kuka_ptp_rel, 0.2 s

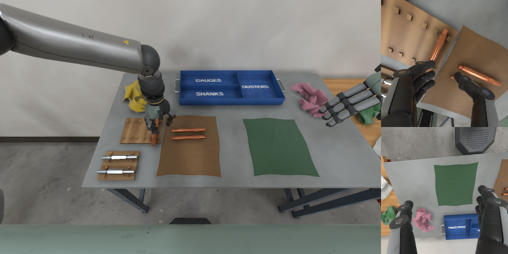R joints -4 126 9 116 -75 34 35, 405 -446 288, 0 0 -100, 0 100 0, 126, tips 0 -75 145, 23 74 147, 0 74 147, -23 74 147. L joints 110 20 -127 99 -58 14 -81, 530 119 72, 0 0 -100, 38 -92 0, 37, tips 0 28 145, 23 -27 147, 0 -27 147, -23 -27 147. Torso joints 768. Base. Head 0 54. Camera 127 -2 624, 58 0 -81, 0 -100 0

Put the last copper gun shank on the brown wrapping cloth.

R: PTP_REL {A1 0.01, A2 -0.08, A3 -0.09, A4 0.01, A5 0.03, A6 -0.09, A7 -0.04}
L: PTP_REL {A1 -0.70, A2 1.77, A3 0.00, A4 -0.37, A5 -0.41, A6 -0.52, A7 -9.68}
L: GRIP(38.2)
L: SET_middle({middle_x 0.0, middle_y -1.2, middle_z 0.1})
L: SET_ring({ring_x 0.0, ring_y -1.1, ring_z 0.0})
